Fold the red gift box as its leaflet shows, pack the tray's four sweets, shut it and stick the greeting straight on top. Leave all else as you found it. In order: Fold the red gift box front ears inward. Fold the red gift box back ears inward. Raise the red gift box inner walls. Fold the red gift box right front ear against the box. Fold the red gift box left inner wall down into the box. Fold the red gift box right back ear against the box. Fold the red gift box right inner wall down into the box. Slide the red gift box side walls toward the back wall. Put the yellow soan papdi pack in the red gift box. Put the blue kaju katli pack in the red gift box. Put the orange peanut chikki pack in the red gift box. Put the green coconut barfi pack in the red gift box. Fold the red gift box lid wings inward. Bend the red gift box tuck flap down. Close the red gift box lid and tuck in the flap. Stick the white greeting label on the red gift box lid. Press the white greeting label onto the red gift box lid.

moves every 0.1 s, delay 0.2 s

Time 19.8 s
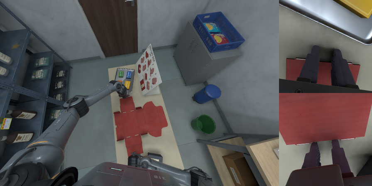C569 R493730194507599490596496529024e575650187 L464730328502599512599497515024e415624275 E509569

R499498504504506490500 L501498497501495490500
R500497504502512495500 L502498496500490495500
R501489505501509499500 L503490496500492498500
R500480506 L502481493
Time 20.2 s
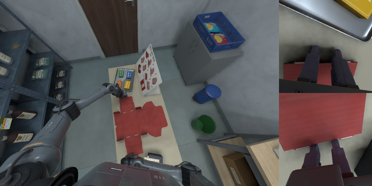C569 R493729195525597495594477526024e566652192 L463729328520597515596477517024e405624270 E509569

R498473510501501502500 L503474491498499501500
R497470513501501504500 L503471488497500503500
R497469517502500507500 L504470483495501505500
R496469521504499509500 L504470479493501507500
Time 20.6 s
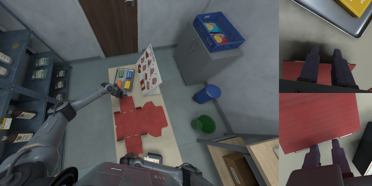C569 R492721196525597493595477519024e567652190 L464721327520597517594476524024e400623268 E509569

R495469527504499510500 L506470474492502508500
R494472533503498510500e506498495 L508472468492502508500
R491477541503498510500 L510477459493502509500e510490514
R490483548503499509500 L511484452493502508500e510485518
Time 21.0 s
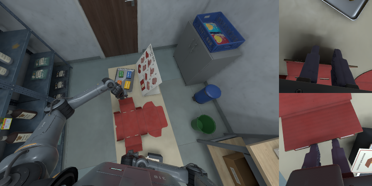C569 R490708205513599497597488519024e572651190 L465708318511599509596487523024e399620271 E509569

R489492552505499506500 L511492450493501504500e506485515
R489499547506499503500 L509498453493500501500e502487511
R493500529504500501500 L505501470495500500500e501492506
R499500507 L501501493e501495504
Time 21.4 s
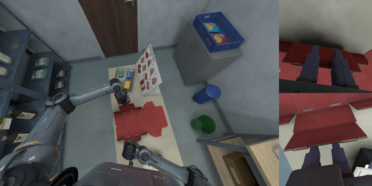C569 R486700224500600502598500522024e569651189 L470700299501600499598499522024e402614277 E509569

R505501480 L497501518e502486510
R509501461 L492501538e505477517
R510504455 L491503547e508480515
R510508456 L490508546
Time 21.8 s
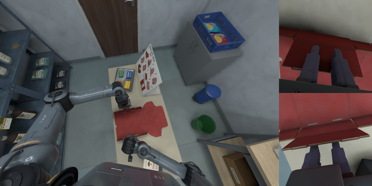C569 R485701228499600505598500522024e569651191 L471701294501600495598500522024e403610280 E509569

R510512456 L490512543
R508513460 L492510537
R498500475 L497491515
R485485492499500500540 L503474488500500500500
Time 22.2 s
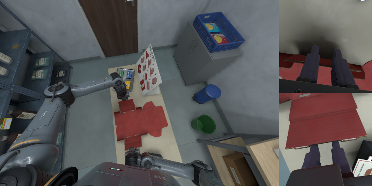C569 R490704209499600506598500522024e580649196 L466704314501600495598500522024e408605285 E509569

R477484504498500500540 L505481465498500500500e487489501
R476492511498500500540 L509498451495500499540e492496499
R478501516499500500540 L512506446493500499540
R479507519499500500540 L512507446493500498540
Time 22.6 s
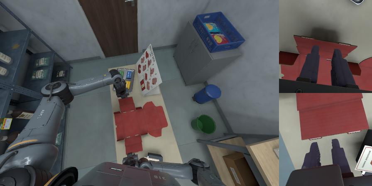C569 R485701203499600504598500522025e576650196 L467698312502600494598500522024e406601286 E509569

R480510520 L512508447493500498540
R479510520499500500500 L511509447493500499540
R480509520 L512514449493500499540
R480509520 L512520452493500498534
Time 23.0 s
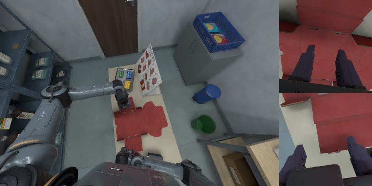C569 R475703211499600502598500521080e565652194 L472701288504599484598500522045e404606283 E509569

R480510520499500500500 L513526456493500498500
R480510520 L514531459493500498500
R480510520 L513533461494500499500
R482509519500500500500 L512531464495500499500
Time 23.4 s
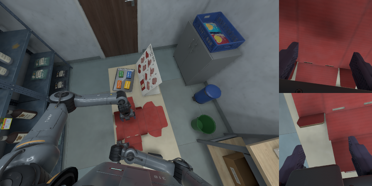C569 R466707220500600501598500522079e554652196 L478710267506596473598500522094e406615279 E509569

R489505511 L508519478
L502506493
R500500501500500500500
hold
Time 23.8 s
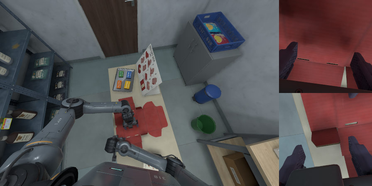C569 R459711227500600500598500521079e545652199 L482722252507594466598500522094e412624274 E509569

L500500500
R500500499
hold
R500500499
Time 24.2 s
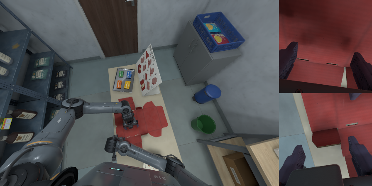C569 R459711227500600500598500521079e545652199 L482722252507594467598500522094e412624274 E509569

hold
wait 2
R501516501 L500513501
R502531502 L500525501
R503530501 L501524500
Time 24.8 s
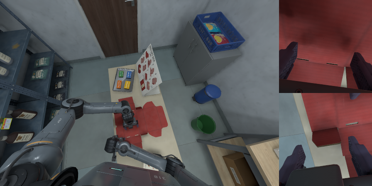C569 R459712227500600500598500521079e545652199 L483723252507594467598500522094e412624274 E509569

R501522501 L501516500
R505512501 L500512500
R510503501
R511495501 L500513500
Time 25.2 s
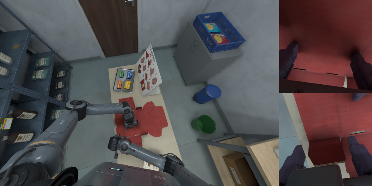C569 R460724228500600500598500521079e545651201 L483729252507594466598500522094e415626272 E509569

R509489502
R513486503
R517486503
R522487504
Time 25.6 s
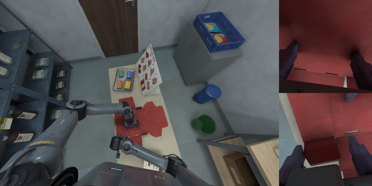C569 R463721228499600500598501522080e548652200 L483729253507594466598500522094e415626272 E509569

R525489505
R528493507
R529497508
R530501507
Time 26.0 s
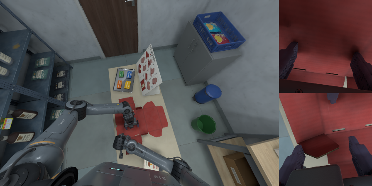C569 R469714230497600500598502522081e554652196 L483729253507594466598500522094e415626272 E509569

R529505506
R527508505
R524511505
R521511504
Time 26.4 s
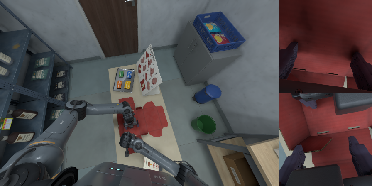C569 R479713233497600500598503522080e560652192 L483729252507594466598500522094e415626272 E509569

R517510502
R514508500
R511506500
R508504500
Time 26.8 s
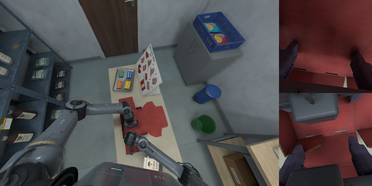C569 R485715235498600500598502521079e564652190 L483729252507594466598500522094e414626272 E509569

hold
hold
L501489500e496493505
L501465500
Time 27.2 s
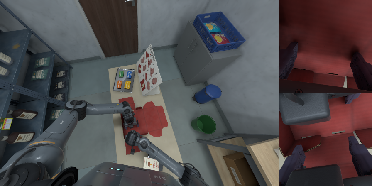C569 R487715235498600500598502521080e565652189 L483729252507594466598500522094e415626272 E509569

L500446499
L493447498
L476465495
L460489491
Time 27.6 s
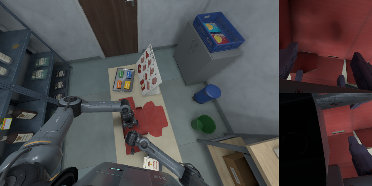C569 R487715235498600500598502522080e565652189 L482713252508594467598500522094e410621275 E509569

L467516492
L487537497
L502545500
L506544501
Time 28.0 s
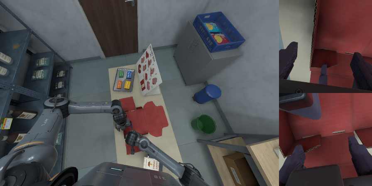C569 R487715235498600500598501522079e565652189 L470712250507594467598500522094e398617273 E509569

L506534501500500501500
L504522501500500503500
L502508501499500508500
R502503499 L502503501498500512500
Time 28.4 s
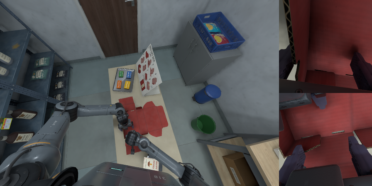C569 R487715235499600500598501522079e565652189 L472729250506594466598501521093e404624270 E509569

R503498499 L501504501498500510500
R506492499 L501506500
R522488501 L501507500500499504500
R541489504 L501507500
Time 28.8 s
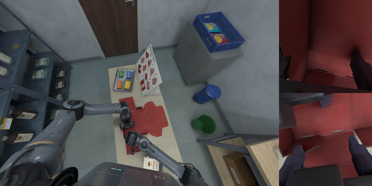C569 R488714235499600500598501522079e565652189 L472728250497593464597511520093e412625272 E509569

R553496506
R551502509
R532503506
R511501502
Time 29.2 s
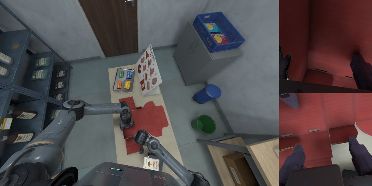C569 R505711237500600500598500522079e573649180 L473728250497593464597511521093e412625272 E509569

hold
hold
hold
hold
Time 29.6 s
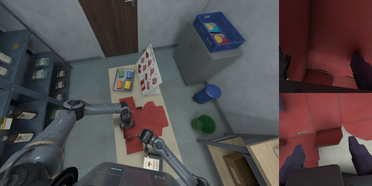C569 R510711238500600500598500522079e575648176 L473728250497593464597511521093e412625272 E509569

hold
R502500500
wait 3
R503518500
R504534501
R504534501
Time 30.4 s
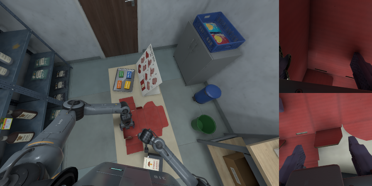C569 R510711238500600500598500522079e575648176 L473728250497593464597511521093e412625272 E509569

R501524500
R496512498
R493502497
R493494498
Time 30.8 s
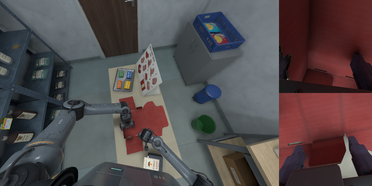C569 R511725239500600500598500522079e576649180 L473728250497593464597511521093e412625272 E509569

R492488498
R488484497
R485483496
R480484495
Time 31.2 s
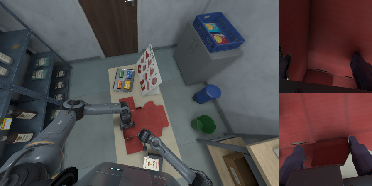C569 R509723238501600500598499521081e576649182 L472728250497593464597511521093e412625272 E509569

R476486494499499502486
R474489495
R474493495499500504500
R476497495498500508500
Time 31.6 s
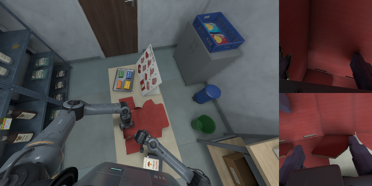C569 R503716237502600500598498521081e573650184 L472728250497593464597511521093e412625272 E509569

R477500495498500513500
R481504495498500510500
R484507495
R485508496499500503500
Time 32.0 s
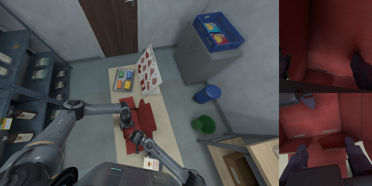C569 R493712236494600499597506521067e567650181 L473728250497593464597511521093e412625272 E509569

R488507496
R491506497500500501500
R492505497501499499500
R493506497501499496500
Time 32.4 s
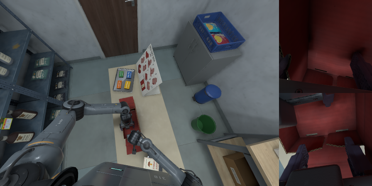C569 R487714235491600498597510521068e564651182 L473728250497593464597511521093e412625272 E509569

R494508497502500494500 L500506499500499502500
R496505498501500497500 L501502500501499498500
R498506498500500500500 L502495500502499493500
L501477500502499494500e480488503
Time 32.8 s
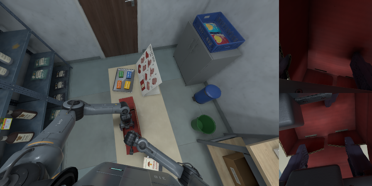C569 R485714235500600500598500521066e564652191 L472728250498593464597510521093e411625272 E509569

L498460500501500497500
L497452508
L497453516499499500500
L496466532500495501500
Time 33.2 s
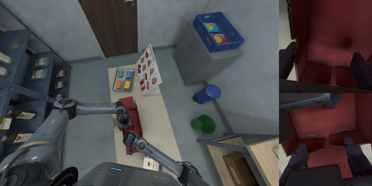C569 R485714235500600500598500521067e564652191 L473718251506594467598501522094e403620272 E509569

L493481544501490503500e496477514
L491492549502480505500e496477513
L491499551504471506500e494485506
L491502550504468507500
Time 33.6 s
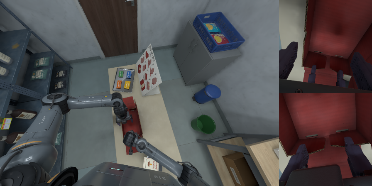C569 R485714235500600500598500521067e564652191 L471704263507595468596502529094e399611278 E509569

L492502551505467507500
L492501551505466507500
L491500550505466507500
L492500550505467507500
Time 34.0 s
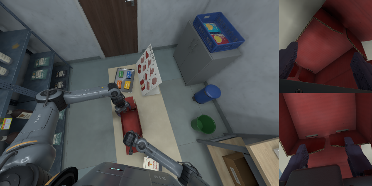C569 R485714235499600500598501521067e564652191 L468704286510597478572508569094e397607280 E509569

L492501550505467507500
L491501551505467507500
L491500550506468507500
L491502550505471506500
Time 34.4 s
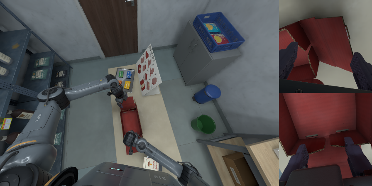C569 R485714235499600500598501521067e564652191 L464704308508599490527507596094e401606282 E509569

L492507547504476505500
L499522534503486503500
L505534518
L504527505500500501500
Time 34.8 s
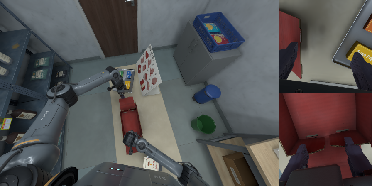C569 R485714235500600500598500521067e564652191 L461705330501600499483501598094e411607286 E509569

hold
hold
hold
hold
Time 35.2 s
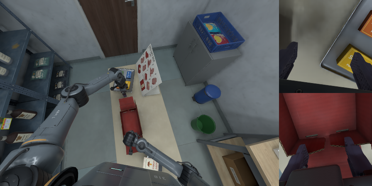C569 R485714235499600500598501521067e564652191 L462715336500600500478500598094e421610286 E509569

hold
hold
L499501499
hold
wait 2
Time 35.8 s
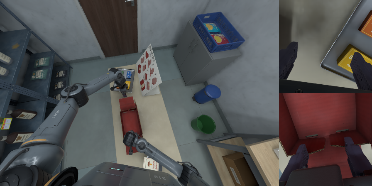C569 R485714235499600500598501521067e564652191 L462715335500600500479500598094e420610286 E509569

L502490487
L505479475
L504476470
L505478468
L507483463
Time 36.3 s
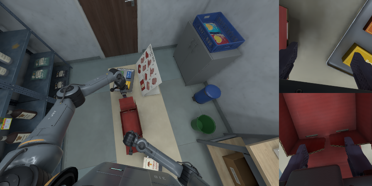C569 R485714235499600500598501521067e564652191 L464710330500600500478500598093e415609285 E509569

L508487461e484497496
L508494460e488495498
L507500460e492500496
L507504463e495506494
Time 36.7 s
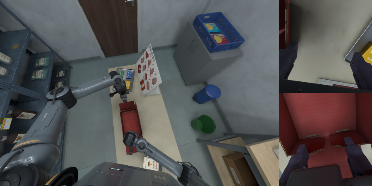C569 R485714235499600500598501522067e564652191 L467702315500600500479500598094e406608283 E509569

L506508467e497509494
L506512469
L505516471
L504522477
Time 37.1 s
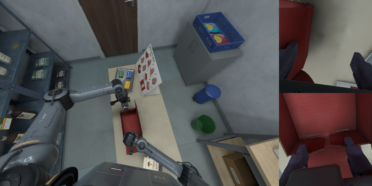C569 R485714235499600500598501522067e564652191 L470703299500600500478500598093e403610281 E509569

L503528484
L501534492
L500536497
L499531499
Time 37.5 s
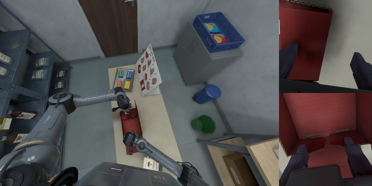C569 R485714235499600500598501522067e564652191 L472712290500600500478500598093e405615277 E509569

L499523499
L499513500
hold
hold
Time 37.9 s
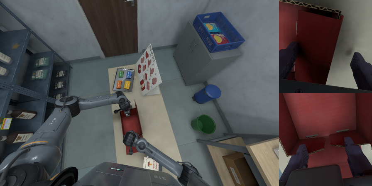C569 R485714235499600500598501521067e564652191 L472725289500600499479501598094e408621275 E509569

L499500501501500500492
hold
hold
hold
L499500501500500500492
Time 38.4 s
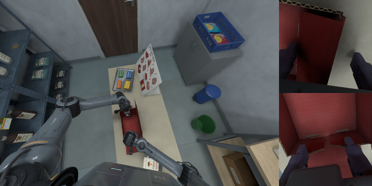C569 R485714235499600500598501521067e564652191 L472726289500600500479500598094e408621274 E509569

hold
L499499501500500500492
hold
L499499502500500500492
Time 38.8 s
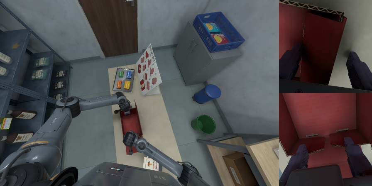C569 R485714235499600500598501521066e564652191 L472726289500600500479500598078e408621274 E509569

hold
L500499502501500500492
L500499501
L499500500500500500492
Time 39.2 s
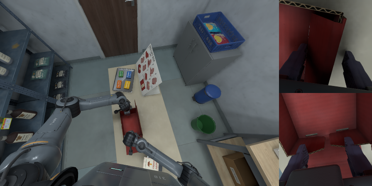C569 R485714234499600500598501522066e564652191 L472726289500600500479501598063e408621274 E509569

hold
L499500500500500500492
hold
L499500501500500500492
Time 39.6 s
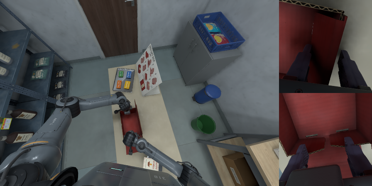C569 R485714235499600500598501521067e564652191 L472726289500600500479500598047e408621274 E509569

hold
L499500502501500501492
hold
L499499503501500500492
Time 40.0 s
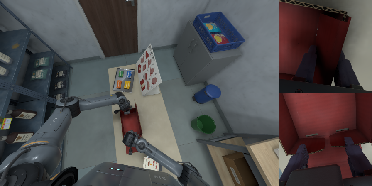C569 R485714235499600500598501521067e564652191 L472726289501600499479501598032e408621274 E509569

hold
L499502502502500501492
L499505502
L500509500502500500492
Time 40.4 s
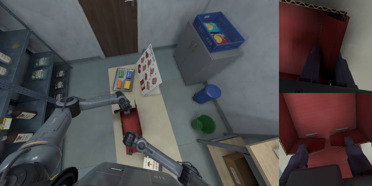C569 R484714235499600500598501521067e564652191 L472725289501600498479502598022e408621274 E509569

L500512500
L500515498502500501493
L500515498
hold
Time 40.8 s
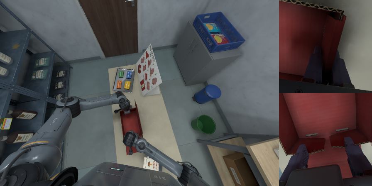C569 R485714235499600500598501521066e564652191 L472726290501600499479501598016e408621274 E509569

hold
L500514497501500500494
hold
hold
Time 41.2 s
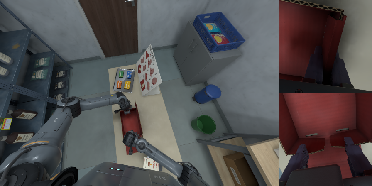C569 R485714235499600500598501521066e564652191 L472727290500600500479501598014e409621274 E509569

L500510497
L500507497500500501521
hold
hold
L501505497
